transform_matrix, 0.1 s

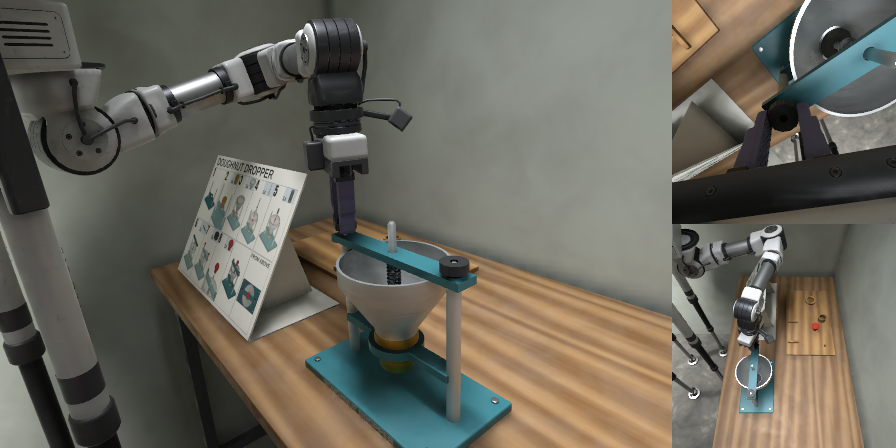R 418 -382 222, -1 1 -100, -60 -80 0, 28. Base. Camera -12 -739 399, 72 62 -31, 63 -77 -8
matrix: 0.797 -0.605 -0.005 0.418 -0.604 -0.797 0.006 -0.382 -0.008 -0.002 -1.000 0.222; gripper: 0.028
base: 0.000 0.000 0.000

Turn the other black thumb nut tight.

matrix: 0.435 -0.900 -0.007 0.419 -0.900 -0.435 0.001 -0.383 -0.003 0.006 -1.000 0.222; gripper: 0.000
